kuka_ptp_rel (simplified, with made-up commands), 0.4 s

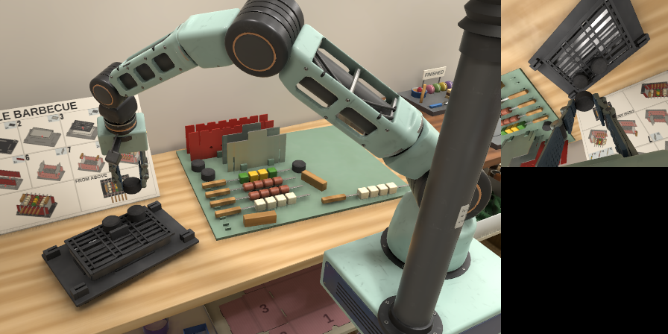R joints -61 49 -27 76 7 48 50, 537 405 997, 30 -6 -95, 18 98 0, 40. Torso joints 419. Base. Camera -366 534 1575, 76 -37 -53, -43 -90 1

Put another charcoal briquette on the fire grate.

PTP_REL {A1 -5.01, A2 12.05, A3 -2.38, A4 -19.90, A5 1.94, A6 13.74, A7 19.99}
GRIP(32.4)
